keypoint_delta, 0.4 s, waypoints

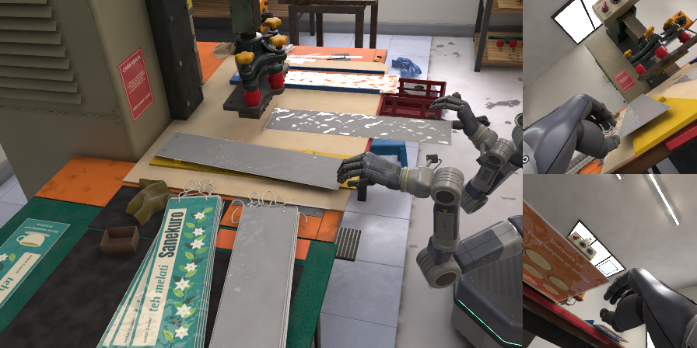R 468 818 1367, -89 1 46, -1 -100 1, 14, tips 15 32 124, 21 62 125, 4 61 125, -13 61 121, -27 64 109. L 150 767 995, -72 62 31, 57 78 -25, 17, tips 15 -31 124, 21 -62 125, 4 -63 125, -12 -63 122, -27 -65 109. Base. Camera 1580, -5 59 80, 100 9 0

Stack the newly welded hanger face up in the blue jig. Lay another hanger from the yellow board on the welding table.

R476501441489503478489494476t500500500i500500500m500500500r500500500l500499500 L496536502480475509491477504t500500500m500500500l500500500
